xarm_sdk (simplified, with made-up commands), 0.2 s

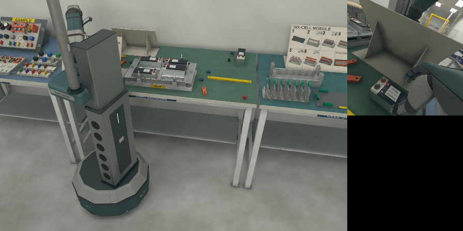R 407 -407 958, -28 -11 -95, -37 93 0, 70, tips 15 4 124, 21 89 125, 4 89 125. Base. Camera -1164 1079 1947, 39 -68 -63, -87 -49 -1
arm.set_servo_cartesian([406.8, -407.4, 958.1, 179.8, -17.7, -158.4])
arm.set_gripper_position(623)
arm.move_thumb(15.2, 4.1, 124.2)
arm.move_index(21.3, 89.5, 125.4)
arm.move_middle(3.9, 89.4, 125.1)
base.move(0.0, 0.0, 0.0)

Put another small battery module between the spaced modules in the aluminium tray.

arm.set_servo_cartesian([406.6, -407.4, 958.2, 180.1, -17.7, -158.6])
arm.set_gripper_position(627)
arm.move_thumb(15.3, 3.7, 124.2)
arm.move_index(21.3, 89.8, 125.3)
arm.move_middle(3.9, 89.6, 125.1)
base.move(0.1, 0.0, 0.0)
